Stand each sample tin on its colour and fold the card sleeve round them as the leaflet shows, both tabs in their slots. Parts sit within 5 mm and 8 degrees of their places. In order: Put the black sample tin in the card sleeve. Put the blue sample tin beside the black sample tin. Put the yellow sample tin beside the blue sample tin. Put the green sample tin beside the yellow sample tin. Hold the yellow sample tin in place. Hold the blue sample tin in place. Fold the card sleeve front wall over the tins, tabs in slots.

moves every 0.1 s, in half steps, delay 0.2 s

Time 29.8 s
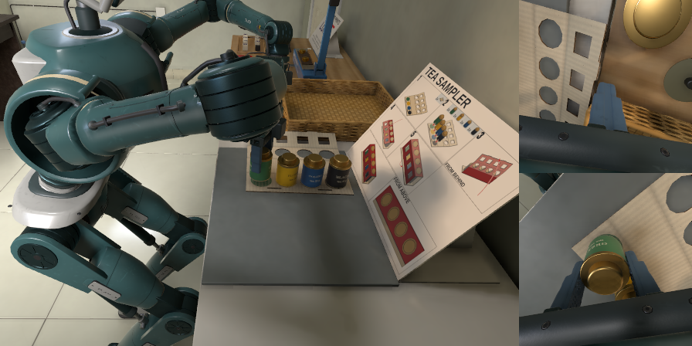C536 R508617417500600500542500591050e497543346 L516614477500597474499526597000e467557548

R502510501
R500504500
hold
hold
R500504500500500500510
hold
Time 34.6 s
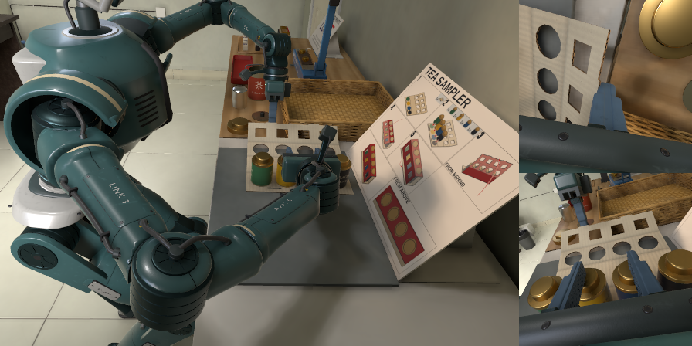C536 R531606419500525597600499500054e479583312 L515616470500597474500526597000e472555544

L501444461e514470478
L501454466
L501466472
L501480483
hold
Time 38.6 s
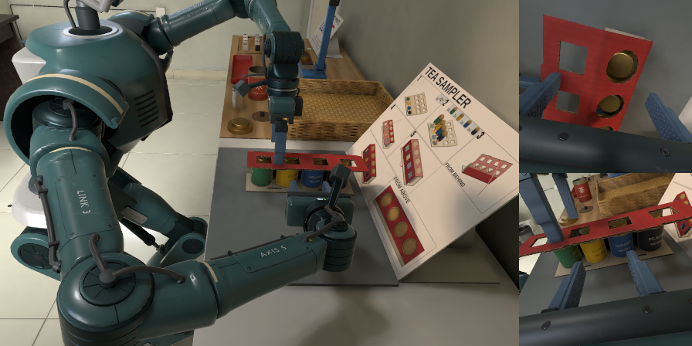C536 R531606387500526597600500500054e464580302 L514606414500599488500512599110e496540492

R501484483 L499538502515500500500e501502466
R500492494 L500534504511500500500
L501528509507500499500
L500524511504500500500
L501520509
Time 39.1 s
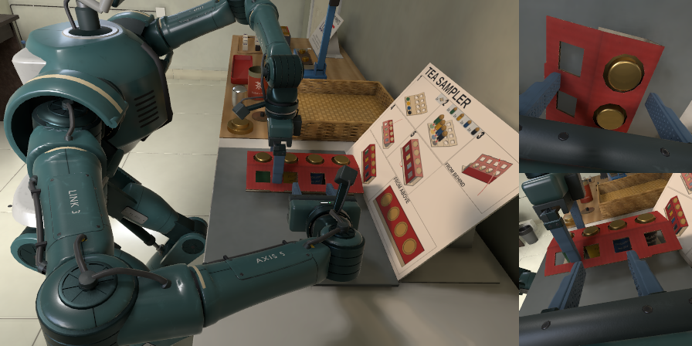C536 R531603383500526597600500500054e463579301 L515615414500600499500501600110e496542485

L501514507
hold
hold
L500520506504500500461
L501530507
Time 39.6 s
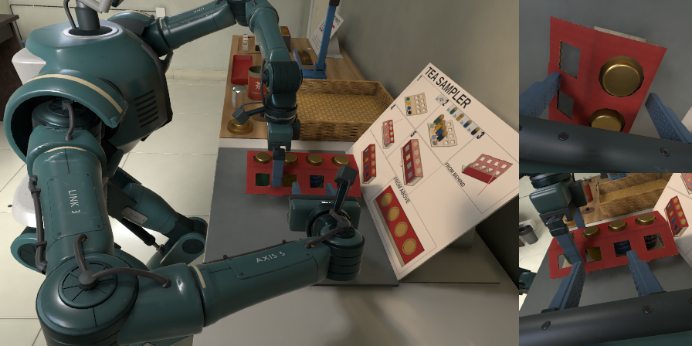C536 R531603383500526597600499500054e463579301 L515617415500600498500502600110e497543485

L500524506
L500514506
hold
L501506503
L502498496
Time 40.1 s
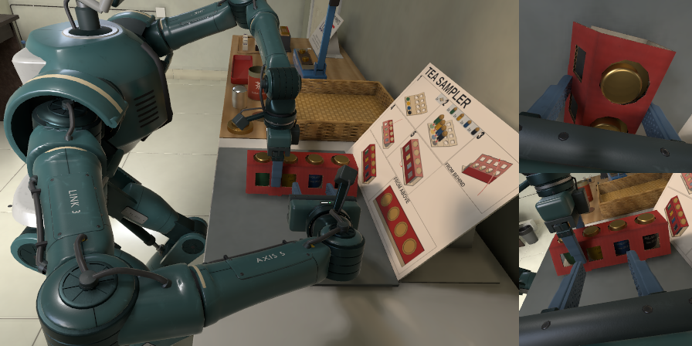C536 R531603383500526597600500500054e463579301 L515620416500600500500500600076e497544485

L500492496
L501492498
L500496500
hold
hold
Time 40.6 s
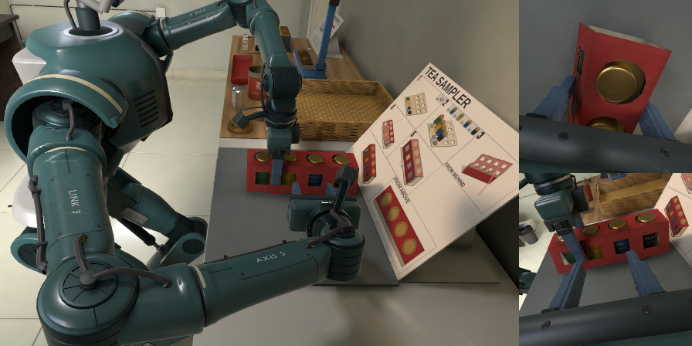C536 R531603383500526597600500500054e463579301 L515619416500600500500500600075e497544485

L500500500500502500490
hold
L501500498500500500490
L501500498500500500490
L501500498500500500490
hold
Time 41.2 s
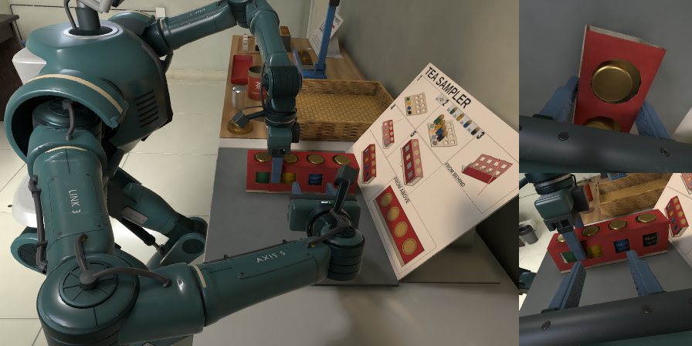C536 R531603383500526597600500500054e463579301 L515619416500600500500500600063e497544485

hold
L500500500500502500494
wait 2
L498506499500500500500
L499510497
L499512497
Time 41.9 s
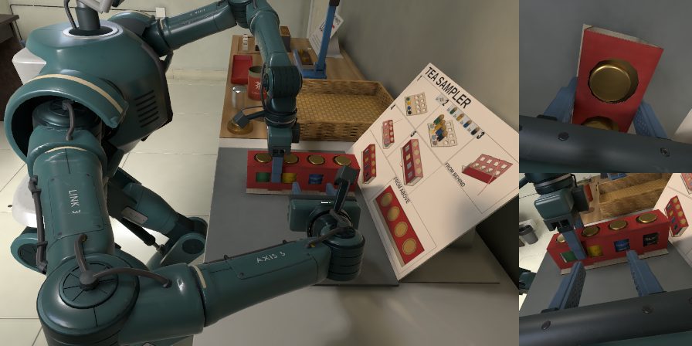C536 R531603383500526597600500500054e463579301 L515619416500600500500500600062e497544485

L499512497
L500516496
L500516494
L500518494
hold
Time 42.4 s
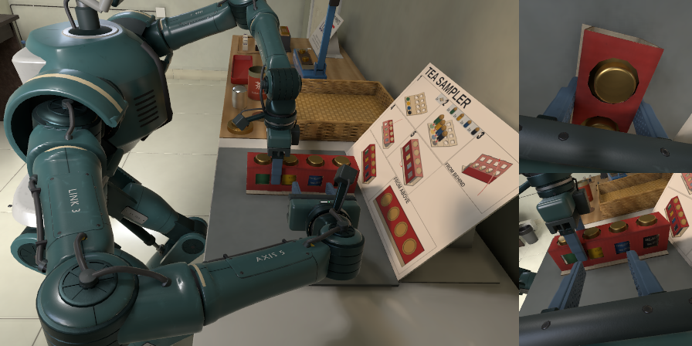C536 R531603383500526597600499500054e463579301 L515620416501600500500500600062e498545485

L500506496
L499496497
hold
L499496502
hold
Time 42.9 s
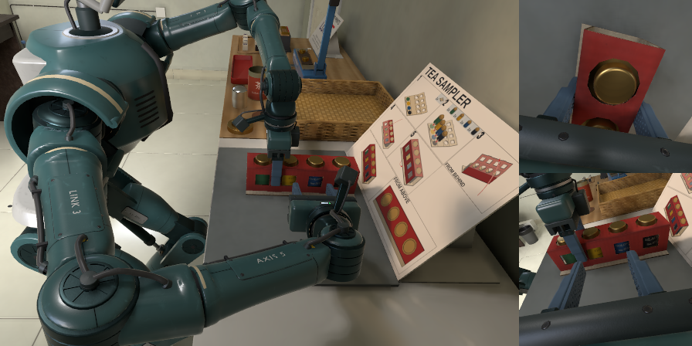C536 R531603383500526597600500500054e463579301 L515620415500600500501500600062e498545484

hold
L501498498500500500515
hold
L500498500
hold
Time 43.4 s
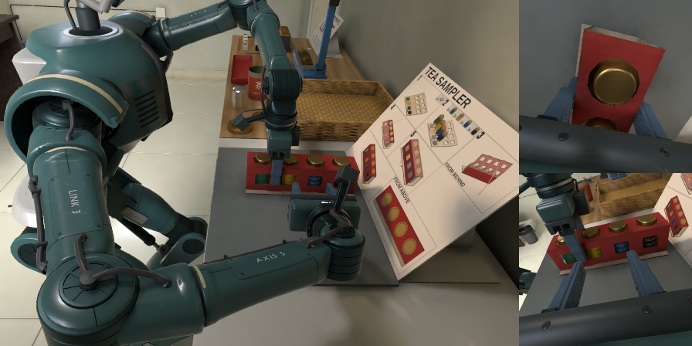C536 R531603383500526597600500500054e463579301 L515620415500600500501500600070e498545485

hold
hold
L500480500
L500456500
L501430503
L500410504e481456509
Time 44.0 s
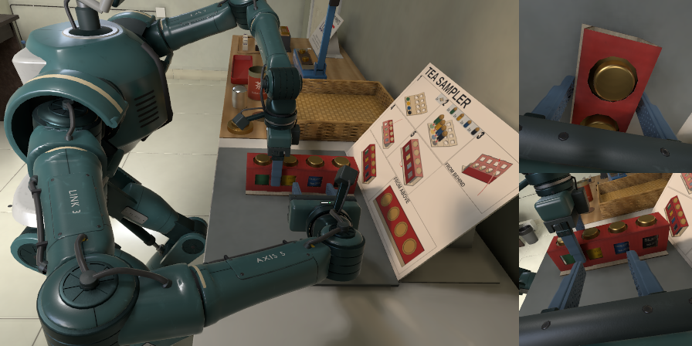C536 R531603383500526597600500500054e463579301 L515617415500600500501500600077e497543485

L500404511e478452512
L500408515
L500430515
L499456513
L500478506
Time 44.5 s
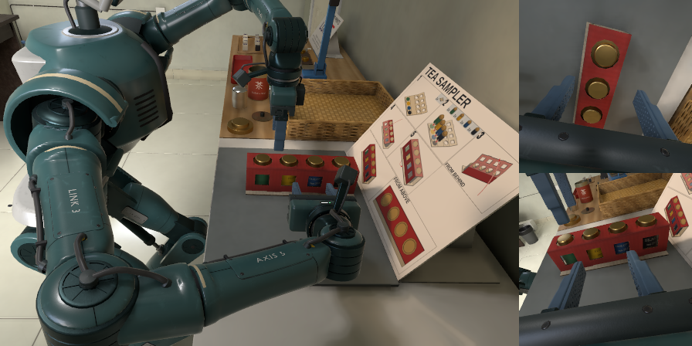C536 R531603383500526597600500500054e463579301 L515593418500600500501500600077e492532489

hold
hold
hold
hold
hold
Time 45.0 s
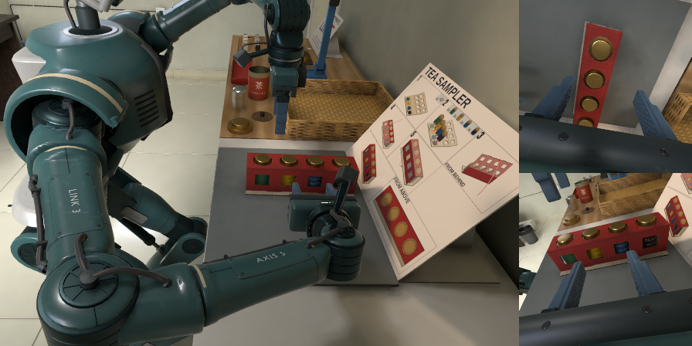C536 R531603383500526597600500500054e463579301 L515589419500600500501500600077e491531490

hold
hold
hold
hold
hold
